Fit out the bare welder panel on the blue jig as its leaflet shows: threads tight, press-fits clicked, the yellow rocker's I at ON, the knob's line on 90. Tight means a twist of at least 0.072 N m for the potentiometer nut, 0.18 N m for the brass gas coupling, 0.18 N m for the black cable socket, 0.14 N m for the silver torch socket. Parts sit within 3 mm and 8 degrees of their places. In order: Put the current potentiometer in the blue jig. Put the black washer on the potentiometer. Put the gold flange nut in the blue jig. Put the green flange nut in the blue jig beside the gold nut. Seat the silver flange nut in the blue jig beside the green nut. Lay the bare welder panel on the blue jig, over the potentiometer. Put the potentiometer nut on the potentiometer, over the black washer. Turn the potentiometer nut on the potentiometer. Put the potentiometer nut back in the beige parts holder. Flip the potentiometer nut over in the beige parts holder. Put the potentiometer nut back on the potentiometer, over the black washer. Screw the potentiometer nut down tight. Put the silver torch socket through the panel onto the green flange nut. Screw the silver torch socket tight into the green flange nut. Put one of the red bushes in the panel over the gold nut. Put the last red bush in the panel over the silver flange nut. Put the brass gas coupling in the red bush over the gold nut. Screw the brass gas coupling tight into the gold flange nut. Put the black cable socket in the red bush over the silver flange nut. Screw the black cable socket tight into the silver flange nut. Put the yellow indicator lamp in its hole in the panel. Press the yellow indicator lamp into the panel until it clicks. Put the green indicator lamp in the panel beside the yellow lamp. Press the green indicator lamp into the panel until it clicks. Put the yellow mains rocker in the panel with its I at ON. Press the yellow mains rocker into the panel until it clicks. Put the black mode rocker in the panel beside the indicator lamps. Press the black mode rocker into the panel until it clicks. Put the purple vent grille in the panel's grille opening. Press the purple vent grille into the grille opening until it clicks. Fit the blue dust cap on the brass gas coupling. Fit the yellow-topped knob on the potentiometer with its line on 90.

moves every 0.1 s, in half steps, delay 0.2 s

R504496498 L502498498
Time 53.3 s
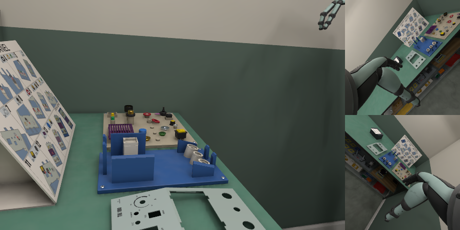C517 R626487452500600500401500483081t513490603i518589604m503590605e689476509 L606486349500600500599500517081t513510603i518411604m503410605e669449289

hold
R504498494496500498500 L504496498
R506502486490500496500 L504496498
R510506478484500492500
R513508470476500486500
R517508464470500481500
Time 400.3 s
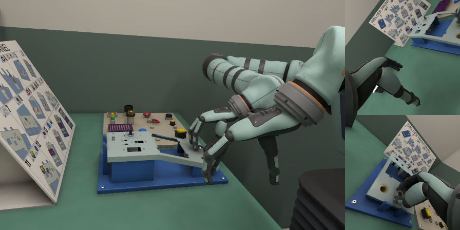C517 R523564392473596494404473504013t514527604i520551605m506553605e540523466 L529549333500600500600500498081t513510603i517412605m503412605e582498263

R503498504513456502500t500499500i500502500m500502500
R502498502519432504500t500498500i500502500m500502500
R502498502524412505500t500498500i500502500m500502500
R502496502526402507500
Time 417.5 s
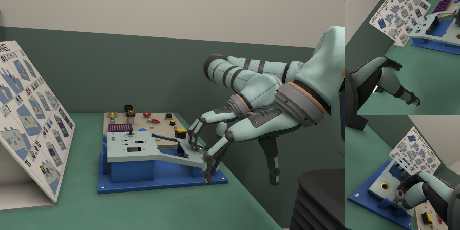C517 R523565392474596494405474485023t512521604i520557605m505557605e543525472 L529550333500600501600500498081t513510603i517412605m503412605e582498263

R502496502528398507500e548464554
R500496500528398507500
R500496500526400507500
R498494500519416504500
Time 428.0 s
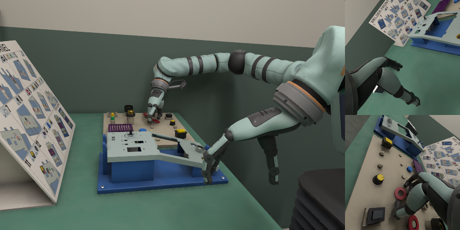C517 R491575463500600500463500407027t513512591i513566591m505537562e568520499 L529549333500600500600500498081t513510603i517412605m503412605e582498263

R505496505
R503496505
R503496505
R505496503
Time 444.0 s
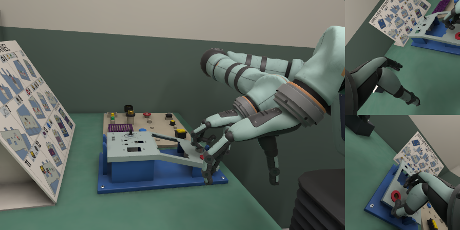C517 R525564383475597494404475491022t513516590i514563591m505537563e537519458 L529549333500600500600500498081t513510603i517412605m503412605e582498263

Rt500498500i501495500
Rt500499500
Rt500502500i500498500
hold
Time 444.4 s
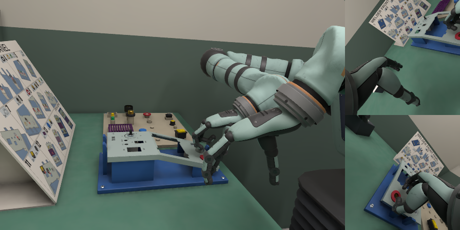C517 R525564383475597494404475491015t514519590i515557591m505537563e537519458 L529549333500600500600500498081t513510603i517412605m503412605e582498263

Rt500501499i500498499m500500499
Rt500501500i500499500m500500499
R502502502t500501500i500498500
R502512502t500501500m500500498
R502516500i500501500m500500501
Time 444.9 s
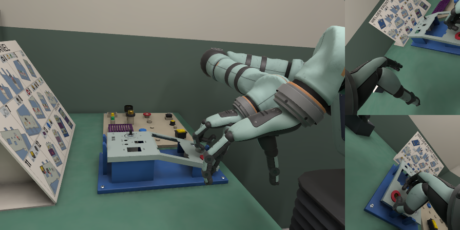C517 R525564383475597494404474491011t514522590i515555591m505536562e537519458 L529549333500600500600500498081t513510603i517412605m503412605e582498263

R502510500
R500502500
R498498500
R498498500
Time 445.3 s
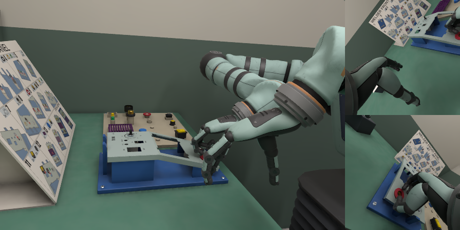C517 R525567382475597494404475491011t514523590i515555591m505536562e537521458 L529549333500600500600500498081t513510603i517412605m503412605e582498263

hold
R504496499
hold
R502498502
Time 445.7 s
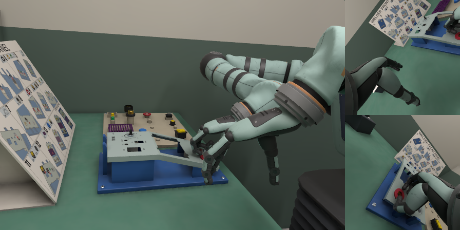C517 R524567382475597494404475491011t514523590i515556591m505536563e537522458 L529549333500600500600500498081t513510603i517412605m503412605e582498263

hold
R500496502
hold
R502496500
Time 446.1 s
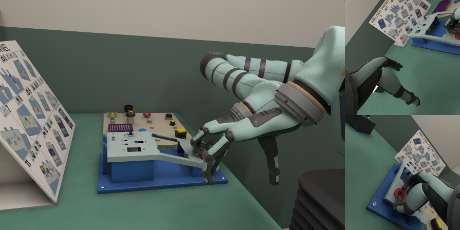C517 R524567383475597494404475491011t514523590i515556591m505536563e537522458 L529549333500600500600500498081t513510603i517412605m503412605e582498263

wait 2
R504492501t500497500i500503500
R504486501t499491502i499509500
R504484501
R506484501t499494500
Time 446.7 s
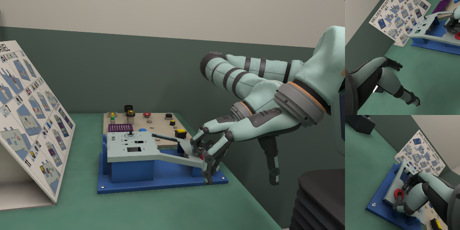C517 R524567382475597494404474491012t514522590i515557591m505536563e537521458 L529549333500600500600500498081t513510603i517412605m503412605e582498263

R506488501
R504490501t500499499
hold
hold
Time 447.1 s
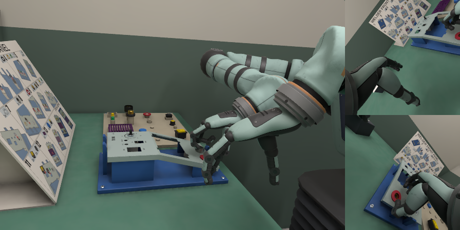C517 R525564383475597494404474491024t513514591i514565591m505536563e537519458 L529549333500600500600500498081t513510603i517412605m503412605e582498263

hold
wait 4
R504490501
R506484501
R506486501
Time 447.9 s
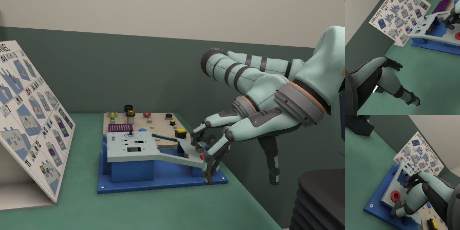C517 R525564383475597494404475491024t513514591i514565591m505536563e537519458 L529549333500600500600500498081t513510603i517412605m503412605e582498263

hold
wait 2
Rt500499501i500501502
Rt501496506i500506508m499501509
Rt501488512i502515513m499510527
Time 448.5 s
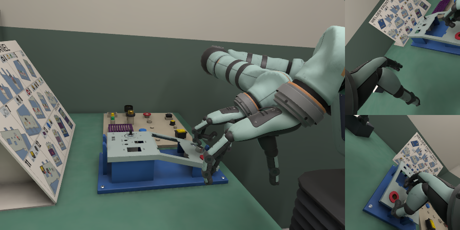C517 R525562383475597494404475491024t513514591i514565591m505536563e537517458 L529549333500600500600500498081t513510603i517412605m503412605e582498263

Rt500480512i504519511m499533540
Rt499480507i506516505m501550533
Rt499488501i503507500m501540516
Rt499494499i503503500m501527503
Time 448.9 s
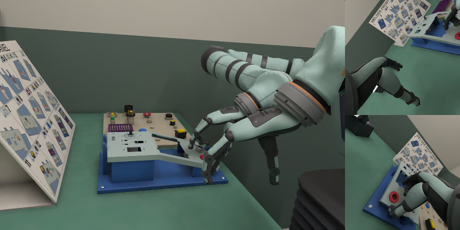C517 R525562383475597494404475491057t514499604i516584605m504553597e537517458 L529549333500600500600500498081t513510603i517412605m503412605e582498263

hold
hold
hold
R489486527500496498500t500505501i500495500m500495499
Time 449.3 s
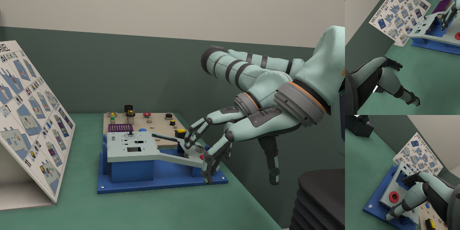C517 R525562383475597494404475491081t513490603i520588605m505589606e537517458 L529549333500600500600500498081t513510603i517412605m503412605e582498263

R477474556501494496500t500511501i500490500m500489499
R467476580503492495500t500513501i500489500m500489500
R460484594503492493500t500513500m500488500
R455490601503492493500t500512500i501493499m500488500
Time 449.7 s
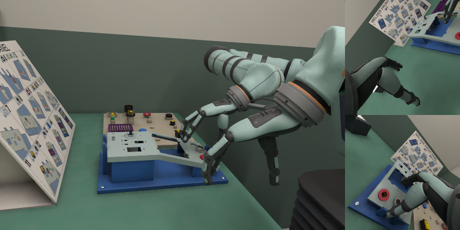C517 R522559391477597494404477488072t513497604i519579607m505582605e541517467 L529549333500600501600500498081t513510603i517412605m503412605e582498263

R455494601503490493500t500511500i500490500m500488500e586484593
R455496599503490493500t500506500i500495500m500495500
R457496599503490493500t500504500i500495500m500495500
R457498599503490493500i500499500m500499500
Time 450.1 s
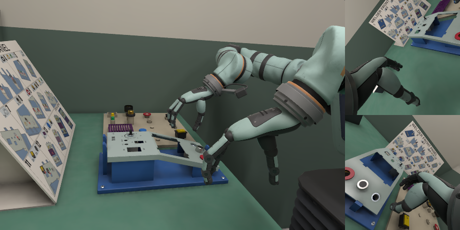C517 R512558413483598495404482480046t513510605i520569605m505568605e558515490 L529549333499600500600501498081t513510603i517412605m503412605e582498263

R455496599503492493500t500503500m500498500
R455496599505492493500t500499500
R457498599505490493500t500502500i500498500m500498500
R457498599503490493500t499500500m500499500
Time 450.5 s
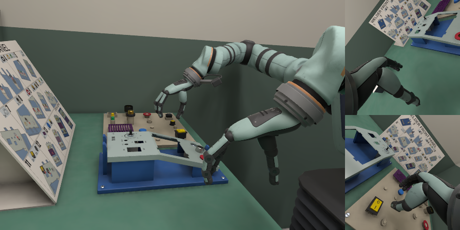C517 R501558435489599496404488474041t513513605i520567605m505566605e574511501 L529549333500600500600500498081t513510603i517412605m503412605e582498263

R455496599503490495500t500504500m500499500
R455500599505490495500t499500500
R456506597505492493500t500499500
R462512585505492495500t500499500
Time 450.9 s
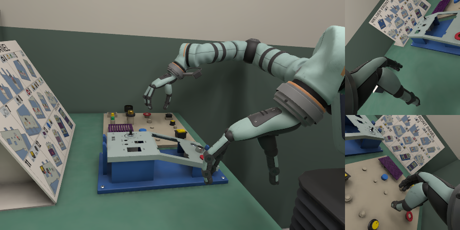C517 R491558457495600497406494466038t513515605i520565605m505565605e579509504 L529549333500600500600500498081t513510603i517412605m503412605e582498263

R470516572505492495500
R481516547
R491512524502498500500
R496506511502498500500
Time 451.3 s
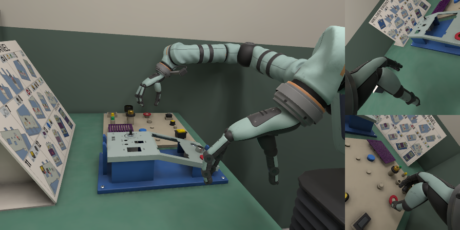C517 R483561475500600499408499461039t512514605i520565605m505565605e576513503 L529549333500600500600500498081t513510603i517412605m503412605e582498263

R499502504
hold
hold
R504496497
